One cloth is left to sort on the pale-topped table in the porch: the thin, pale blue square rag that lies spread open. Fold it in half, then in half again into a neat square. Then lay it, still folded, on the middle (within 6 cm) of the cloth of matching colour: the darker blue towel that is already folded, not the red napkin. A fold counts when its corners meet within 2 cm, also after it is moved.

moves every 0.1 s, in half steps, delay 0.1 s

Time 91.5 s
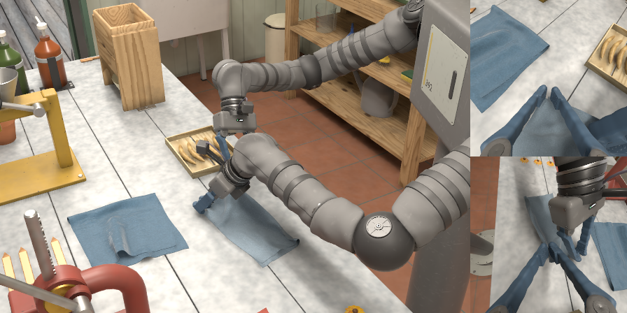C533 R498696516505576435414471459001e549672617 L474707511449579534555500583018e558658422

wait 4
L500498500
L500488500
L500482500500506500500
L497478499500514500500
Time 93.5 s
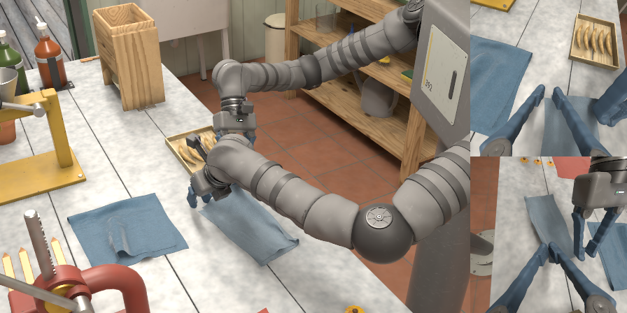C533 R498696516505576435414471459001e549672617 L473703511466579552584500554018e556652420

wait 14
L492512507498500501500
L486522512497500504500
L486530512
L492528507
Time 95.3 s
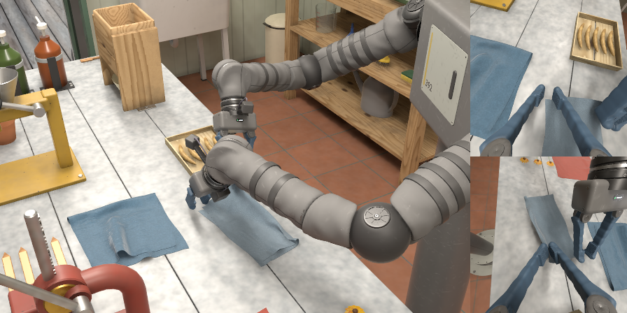C533 R498696516505576435414471459001e549672617 L471705512465579551584502554018e556653422

L497520504
hold
hold
hold
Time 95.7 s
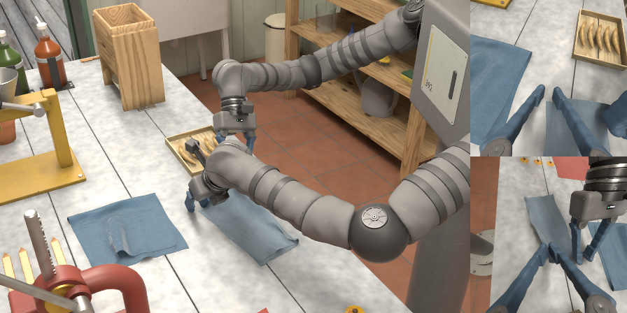C533 R498696516505576435414471459001e549672617 L471707512465579551584502554018e556654423

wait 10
R498500497 L496504497
R495502496 L494504494
R493502492 L491504491
R492502490 L487504489
R492502490 L486504487
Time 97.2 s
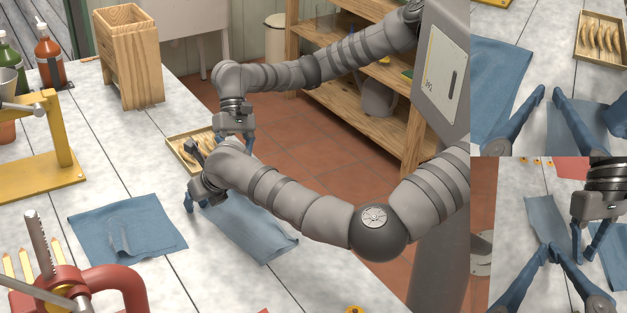C533 R497697515505576435414471459001e548671616 L470707512465579551584502554018e555654423

R491502491 L486504487
L490504490
hold
hold
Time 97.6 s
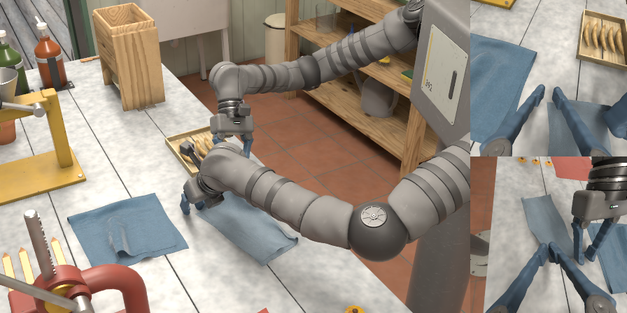C533 R496697514505576435414471459001e548671615 L468707510465579551584502554018e555654423

hold
hold
hold
hold
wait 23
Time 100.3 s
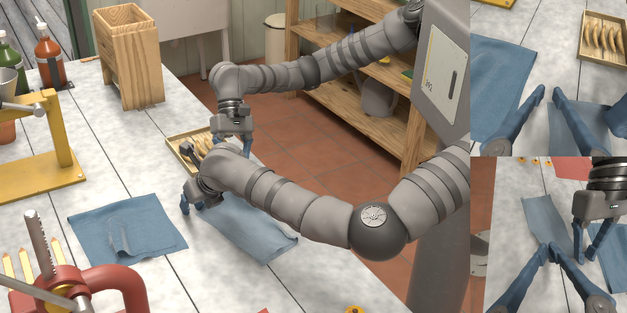C533 R496697514505576435414471459001e548671615 L468707510465579551584502554018e555654423

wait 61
R504500503 L504504503
R508500507 L508504507
R509500509 L512504509
R510500510 L513502511
L511498508
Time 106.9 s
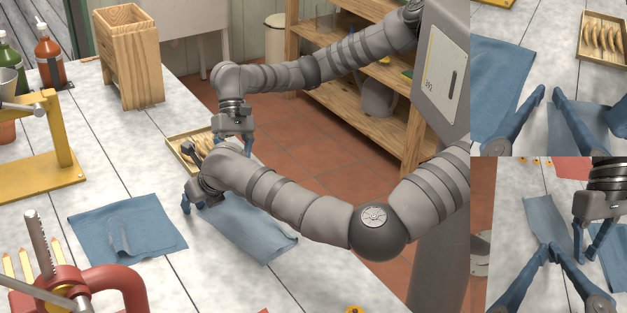C533 R497697515505576435414471459001e549672616 L469707511465579551584502554018e555654423

L505494504
L500492504
L497490506
L497492506
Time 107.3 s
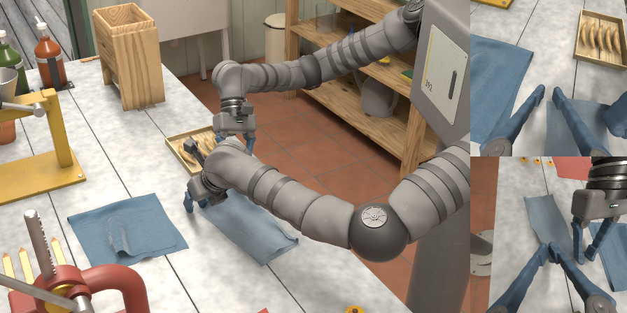C533 R498697516505576435414471459001e549672617 L470707512465579551584502554018e555653423

hold
hold
hold
L499504503
L500508504
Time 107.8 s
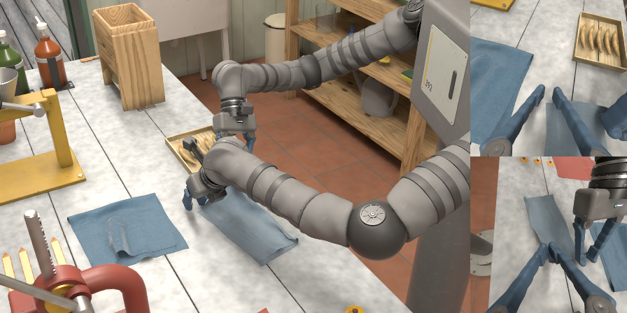C533 R498697516505576435414471459001e549672617 L470706513465579551584502554018e555653424

L500512504
L499512503
hold
hold
